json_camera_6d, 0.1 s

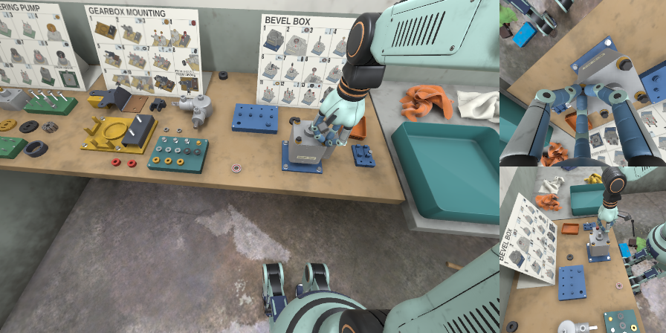R 210 -75 537, 0 53 85, -31 -81 50, 6, tips 0 -11 146, 9 6 146, -11 5 147. Camera 560, 0 -53 -85
{"arm": {"position": [0.210, -0.075, 0.537], "rotation": [-0.952, 0.260, -0.160, -0.306, -0.809, 0.502], "gripper": 0.006, "thumb": [0.000, -0.011, 0.146], "index": [0.009, 0.006, 0.146], "middle": [-0.011, 0.005, 0.147]}}

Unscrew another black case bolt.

{"arm": {"position": [0.209, -0.075, 0.536], "rotation": [-0.677, 0.625, -0.389, -0.736, -0.576, 0.356], "gripper": 0.000, "thumb": [0.000, 0.001, 0.140], "index": [-0.005, -0.006, 0.136], "middle": [0.007, -0.003, 0.136]}}
